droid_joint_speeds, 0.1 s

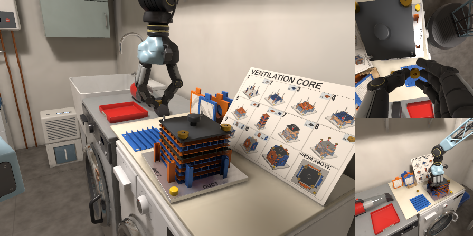R joints 32 16 30 124 -12 43 -141, 563 -44 206, 0 0 -100, -84 54 0, 21, tips 0 -20 174, 30 14 176, 0 24 179, -30 15 176. Torso joints 529. Base. Camera 92 -519 402, 71 60 -36, 65 -76 3

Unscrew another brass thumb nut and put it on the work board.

[-0.52, 0.12, -0.28, -0.07, -0.01, -0.06, 1.60, 0.96, 0.000, 0.000, 0.000, 0.000, 0.000, 0.000, 0.000, 0.000, 0.000, 0.000, 0.000, 0.000, 0.000, 0.000, 0.000, 0.00]
